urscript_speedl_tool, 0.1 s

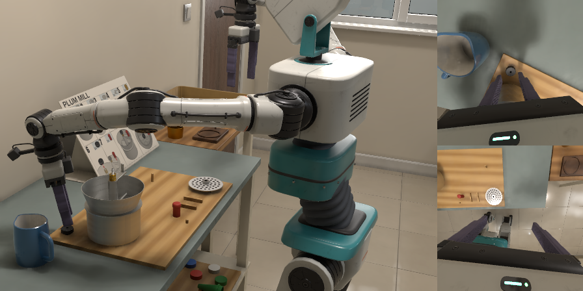R 90 383 1663, 0 100 0, 49 0 87, 128. L -363 673 1252, 17 98 5, -28 0 96, 47. Base. Camera 738, 2 34 94, 100 -5 0

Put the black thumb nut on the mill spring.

speedl(in_tool([0.000, 0.000, 0.000, 0.00, 0.00, 0.00]), a=5) # right
rq_move(0) # right
speedl(in_tool([0.000, 0.000, 0.000, 0.00, 0.00, 0.00]), a=5) # left
rq_move(162) # left
set_base([0.000, 0.000, 0.00])
